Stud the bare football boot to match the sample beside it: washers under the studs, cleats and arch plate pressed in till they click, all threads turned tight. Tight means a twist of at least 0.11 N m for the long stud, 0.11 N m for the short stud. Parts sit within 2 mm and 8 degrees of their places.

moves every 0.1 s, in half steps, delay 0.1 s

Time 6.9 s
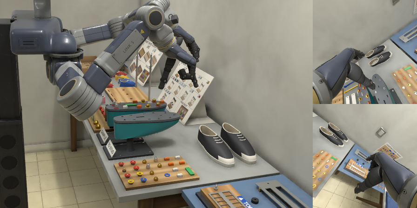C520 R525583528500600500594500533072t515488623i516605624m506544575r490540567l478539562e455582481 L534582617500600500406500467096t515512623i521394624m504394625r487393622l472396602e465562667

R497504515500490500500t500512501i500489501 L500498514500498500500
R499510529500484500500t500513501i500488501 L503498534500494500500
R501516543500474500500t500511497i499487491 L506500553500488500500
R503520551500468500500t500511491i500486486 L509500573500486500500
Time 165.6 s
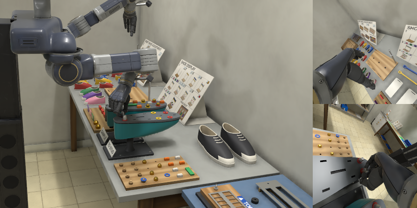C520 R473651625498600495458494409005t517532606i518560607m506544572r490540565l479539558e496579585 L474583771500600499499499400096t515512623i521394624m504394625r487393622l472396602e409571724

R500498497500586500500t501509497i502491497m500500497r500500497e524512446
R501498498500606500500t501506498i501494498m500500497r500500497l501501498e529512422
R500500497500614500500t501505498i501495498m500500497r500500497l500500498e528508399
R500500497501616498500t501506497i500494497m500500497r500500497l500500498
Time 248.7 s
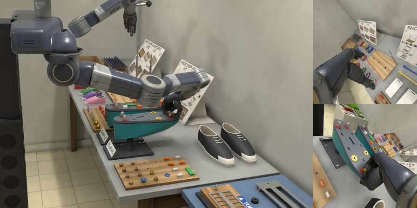C520 R526651631496600503427495568005t517532606i518560607m506544572r490540563l479539557e502599558 L474583771500600499499499400096t515512623i521394624m504394625r487393622l472396602e409571724

R499500494501598498500m500500497
R499498494502598501500i502491496m500500497r500500497l500500498
R498498496502588501500m500500497r500501497l500500498e485496428
R497500498501580498500
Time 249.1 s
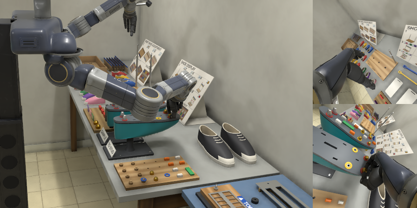C520 R527651631499600504486495599004t517533606i518560608m507544568r490540560l479540554e499603536 L474582771500600499499499400096t515512623i521394624m504394625r487393622l472396602e409571724

R497500498501576498500m500500497r500501498l500501498
R497500498500572500500e500482483
R497500498500568500500
R496500499500570500500t502508496m500501498r500501499l500501499
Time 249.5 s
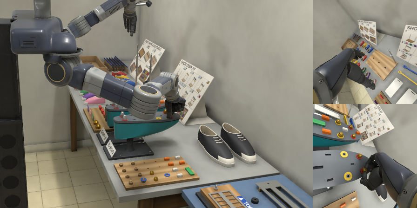C520 R527651630502600504541495591004t517533606i519560608m507544565r490541557l478541552e498599528 L474582771500600499499499400096t515512623i521394624m504394625r487393622l472396602e409571724

R496500499500576500500
R496500499498582499500
R496500499498592499500r499501499
R497500500498604499500e513514598
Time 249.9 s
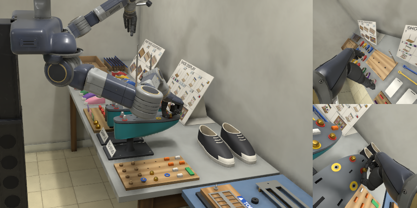C520 R527651630503600503584496554005t517533606i519560608m507545563r490542557l478541551e499601533 L474582771500600500499500400096t515512623i521394624m504394625r487393622l472396602e409571724

R497500500498612499500
R497500500497614498500e499512629
R499500502498614499500
R499500502498612499500e479508623
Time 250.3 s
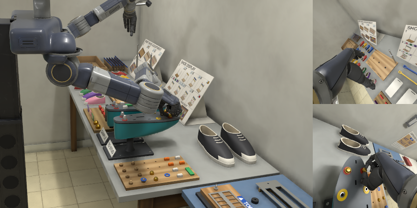C520 R526651629505600499597496475005t516533606i519560608m507545563r490543556l478541551e500604555 L474582771500600500499500400096t515512623i521394624m504394625r487393622l472396602e409571724

R499500502497596500500e478496603
R499500502497574500500e488468575
R500500500497546500500e496460546
R501498498498520499500
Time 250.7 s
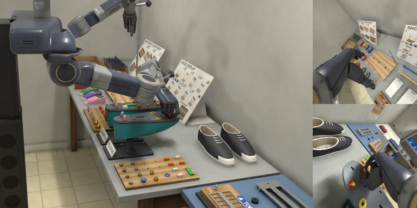C520 R525651630503600496563495422005t516533606i519560608m507545563r490543556l478541551e497603575 L474583771500600499499499400096t515512623i521394624m504394625r487393622l472396602e409571724

Rt504508496
hold
Rt504508497i501491496
R501500498499496502500t501504498i500496498
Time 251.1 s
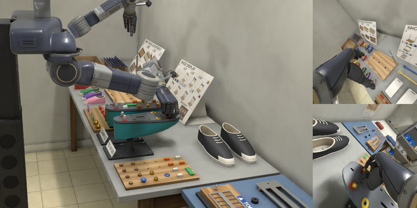C520 R525651630504600496559495419005t517533606i519560608m507545563r490543556l478541551e497600577 L474582771500600499499499400096t515512623i521394624m504394625r487393622l472396602e409571724

R501500498499490502500t499500500i500501500
R503500500500470500500t499498500i500502500
R502498497500446500500t499496502i500503500
R501498496499420502500t500496500e522486432
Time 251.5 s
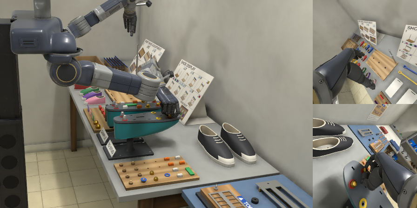C520 R526651630504600497576495435008t516531607i518562608m507545563r490543556l478541551e499600571 L474583771500600499499499400096t515512623i521394624m504394625r487393622l472396602e409571724

R501498496500400500500i500502500
R501498496500390500500t501500499i500502500m500499504r500498502l500499502e517480390
R501498496500386500500m500500506r500498506l501497503e509476381
R501498498500386500500t501501500m500500506r500500505l501498505
